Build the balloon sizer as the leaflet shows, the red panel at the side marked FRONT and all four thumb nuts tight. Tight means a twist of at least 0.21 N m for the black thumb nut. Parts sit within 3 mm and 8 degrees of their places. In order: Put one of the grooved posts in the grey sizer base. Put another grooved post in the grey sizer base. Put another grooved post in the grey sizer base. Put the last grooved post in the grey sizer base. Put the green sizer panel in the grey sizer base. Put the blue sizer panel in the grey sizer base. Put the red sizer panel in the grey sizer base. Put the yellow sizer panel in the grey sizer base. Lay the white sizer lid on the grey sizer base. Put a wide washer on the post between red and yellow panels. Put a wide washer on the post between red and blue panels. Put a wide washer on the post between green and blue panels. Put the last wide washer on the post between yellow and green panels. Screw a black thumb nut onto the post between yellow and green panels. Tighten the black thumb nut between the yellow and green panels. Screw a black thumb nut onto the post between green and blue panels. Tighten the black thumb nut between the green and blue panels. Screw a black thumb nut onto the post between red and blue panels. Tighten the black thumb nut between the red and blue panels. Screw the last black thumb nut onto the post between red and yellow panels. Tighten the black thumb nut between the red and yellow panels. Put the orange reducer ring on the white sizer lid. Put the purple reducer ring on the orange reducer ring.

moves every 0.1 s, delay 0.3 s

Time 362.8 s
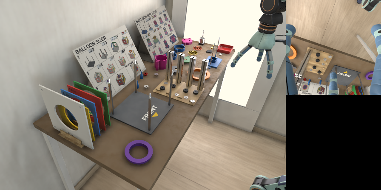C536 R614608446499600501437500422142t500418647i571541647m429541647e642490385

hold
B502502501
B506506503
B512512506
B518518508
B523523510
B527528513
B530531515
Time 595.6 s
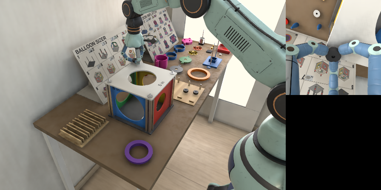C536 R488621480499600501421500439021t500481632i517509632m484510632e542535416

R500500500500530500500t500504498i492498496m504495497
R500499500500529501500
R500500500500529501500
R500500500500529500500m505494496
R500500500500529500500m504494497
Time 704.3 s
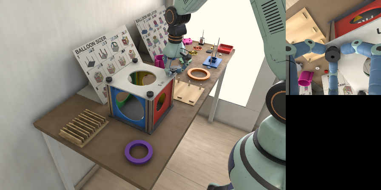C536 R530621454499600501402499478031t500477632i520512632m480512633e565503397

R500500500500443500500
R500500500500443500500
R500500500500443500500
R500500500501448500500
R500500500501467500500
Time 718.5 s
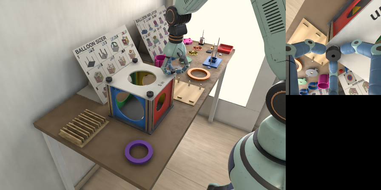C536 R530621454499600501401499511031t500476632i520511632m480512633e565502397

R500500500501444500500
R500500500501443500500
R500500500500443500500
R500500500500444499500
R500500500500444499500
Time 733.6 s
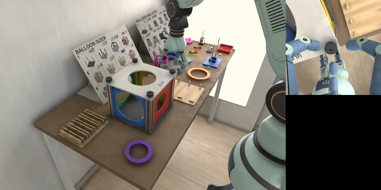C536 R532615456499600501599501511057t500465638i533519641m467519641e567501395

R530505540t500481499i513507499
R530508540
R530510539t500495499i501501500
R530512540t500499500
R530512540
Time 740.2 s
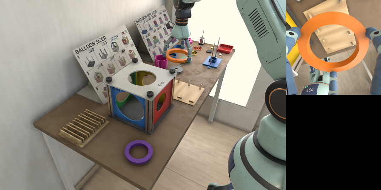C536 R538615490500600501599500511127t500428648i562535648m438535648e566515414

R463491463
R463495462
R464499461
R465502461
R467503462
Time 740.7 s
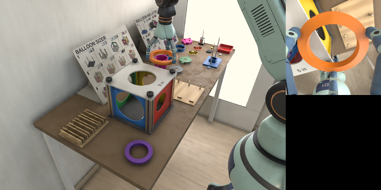C536 R517608470499600501599501511127t500428648i562535648m439536648e559508402

R469504465
R477504474
R486502484
R494501492
Ri487493502m512493502
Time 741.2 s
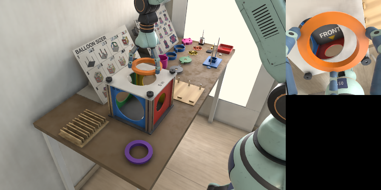C536 R500609451499600501599501511127t500428648i562535648m439536648e554507395

hold
hold
R500501500
R500503500
R500505500
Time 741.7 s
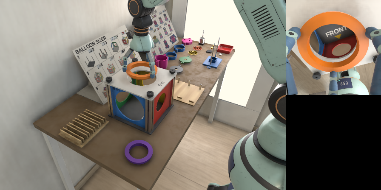C536 R496610446499600500599501511127t500428648i562535648m438535648e553507393

R500506500
R500505499
R500505499
R500505499
R501505499500500499500
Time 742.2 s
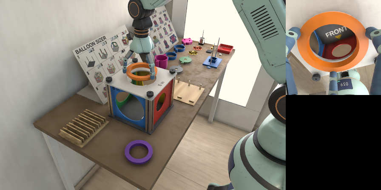C536 R496612446499600500599501511127t500428648i562535648m438535648e552508394

R501505500
R500505500
R500505500
R500506500
R500506500
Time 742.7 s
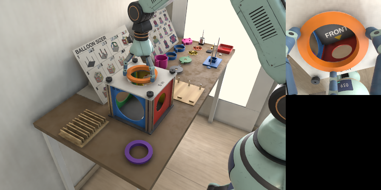C536 R496615446500600500599500511127t500428648i562535648m438535648e551509395

R500505500
R500504500
hold
hold
R500500500t500507501i491495502m509494502
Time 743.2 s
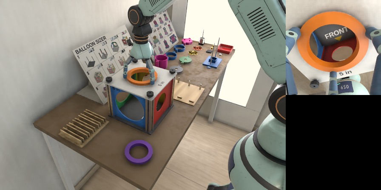C536 R496618446500600500599500511127t500428648i562535648m438535648e550510396

Rt500502501i497498501m503498501
R500499500t500499500i501501500m499501500
R500498500t500497500i503502500m497502500
R499495500t500495500i504503500m496503500
R499490498t500492499i506504499m494504499
R497483489i505503499m495503499
R495479479i503502499
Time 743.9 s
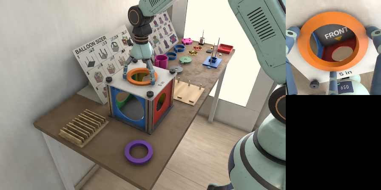C536 R496617446500600500599500511135t500424648i565537648m435537648e550509395

R491482466500499500500m498501499
R488490455i501501500
R486496450500499500500i501501500
R487500449499498500500
R487503448
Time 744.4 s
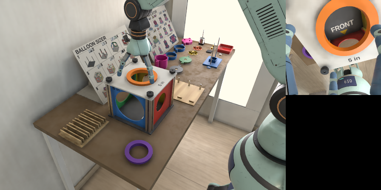C536 R492609431500600501599500512142t500418647i570540647m430540647e553503386

R486505448500499500500
R487508449500499500500
R489513451499498501500
R493522456
R499532463499499500500
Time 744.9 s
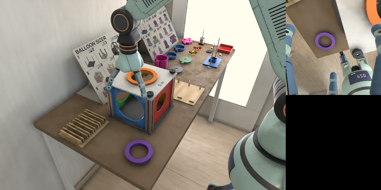C536 R486610405500600501599500515142t500418647i571541647m429541646e553500377

R505541473499498500500
R509546483
R513550489
R515551492500499501500
R515548494500498501500
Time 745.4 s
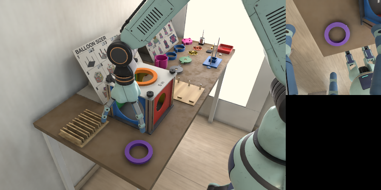C536 R484627385499600500598501518142t500418647i571541647m429541646e546503372

R514544496
R511533498
R507521499
R504510499
hold
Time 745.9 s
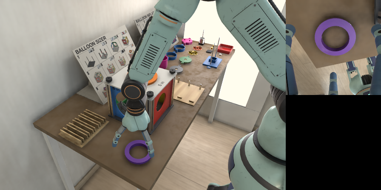C536 R492653381499600500598501520142t500418647i571541647m429541646e534513374

hold
hold
R500502500t500506500i495497500m506497500
R499505500t500508501i496498501m503499501
R499509501t500505501i493496502m507496502
R500513501t500502499i497498499m504498499
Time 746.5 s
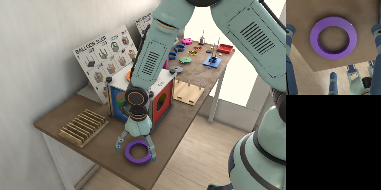C536 R493657381498600500598501519142t500418647i571541647m430540646e531517375

R500515500t500501499i498499499m503498499
R499513500500499499500t500502499i499500499m501499499
R499510500t500503500i498499500m501499500
R500506500i499500500m501500500
R501503500t500503501i494496501m507496501
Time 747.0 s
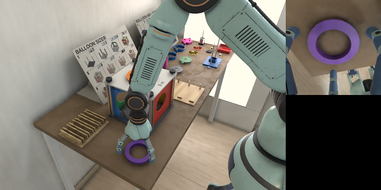C536 R493663381499600500598501520131t500426647i564537647m437536647e527522376

Rt500501500i499499500m501499500
R500500500t500503500i495497501m505497501
Rt500499499i502501499m498501499
Rt500504499i497499499m504498499
Rt500511499i492496499m509495499
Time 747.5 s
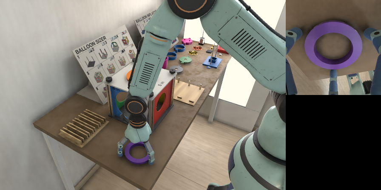C536 R493666381500600500598500520121t500430647i559534648m442534647e526523376

Rt500512500i491495500m510494500
Rt500509500i492495500m505497500
Rt500500501i501500500m501500500
Rt500498501i495497501m506496501
Rt500503501i489493500m513493500
Rt500508501i484491500m517490500
Rt500509500m515492499
